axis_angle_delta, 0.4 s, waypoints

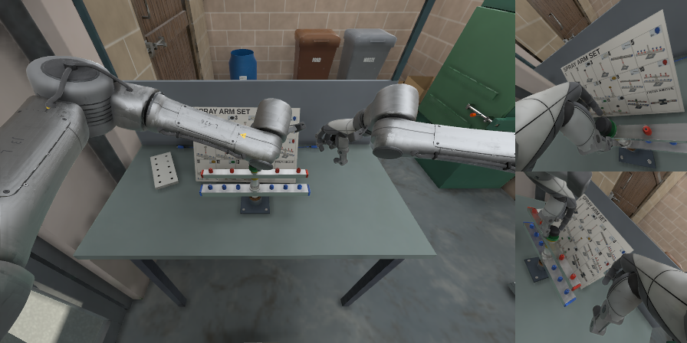R 620 -223 243, 1 0 -100, 89 46 1, 28, tips 15 20 122, 17 82 123, 6 47 80, -11 43 71. L 635 -1 214, -1 1 -100, -88 -47 0, 29, tips 13 -19 134, 16 -82 135, 7 -47 79, -11 -43 71. Base. Head -1 45. Camera 138 -4 660, 71 -1 -71, -1 -100 0

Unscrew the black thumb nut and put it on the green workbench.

right position: 0.0 0.1 0.0; rotation: -0.99 0.03 -0.14 0.1; gripper: 2.8; thumb: 0.0 0.0 0.0; index: 0.0 0.0 0.0; middle: 0.0 0.0 0.0; ring: 0.0 0.0 0.1
left position: -0.1 0.1 0.0; rotation: -0.01 0.00 -1.00 48.9; gripper: 2.9; thumb: 0.0 -0.1 0.0; index: 0.0 0.0 0.0; middle: 0.0 0.0 0.1; ring: 0.0 0.0 0.1
base: 0.0 0.0 0.0
